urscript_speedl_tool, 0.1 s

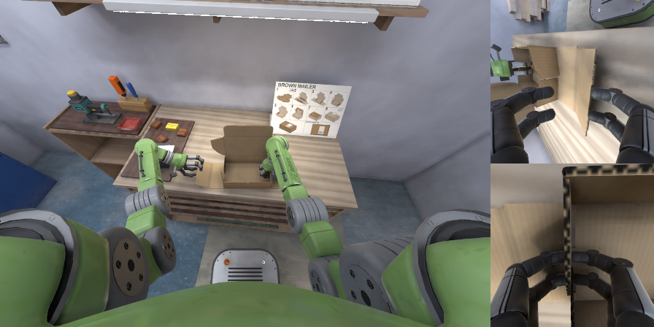R 138 778 446, -1 100 2, -100 -1 -1, 0, tips 19 -9 128, 18 4 128, -18 7 129, -18 -8 129. L -226 720 442, 74 67 1, -67 74 -1, 48, tips 18 32 130, 18 -32 130, -18 -32 130, -18 31 130. Base. Head 0 57. Camera 776, 1 83 56, 100 -1 0

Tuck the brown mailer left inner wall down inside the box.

speedl(in_tool([0.000, 0.000, 0.000, 0.00, 0.00, 0.00]), a=5) # right
rq_move(255) # right
set_thumb([0.000, 0.000, 0.000]) # right
set_index([0.000, 0.000, 0.000]) # right
set_middle([0.000, 0.000, 0.000]) # right
set_ring([0.000, 0.000, 0.000]) # right
speedl(in_tool([0.001, -0.107, 0.004, 0.24, -0.02, 0.01]), a=5) # left
rq_move(164) # left
set_thumb([0.000, -0.011, -0.002]) # left
set_index([0.000, 0.000, 0.000]) # left
set_middle([0.000, 0.000, 0.000]) # left
set_ring([0.000, 0.000, 0.000]) # left
set_base([0.000, 0.000, 0.00])
set_head([0.00, 0.00])
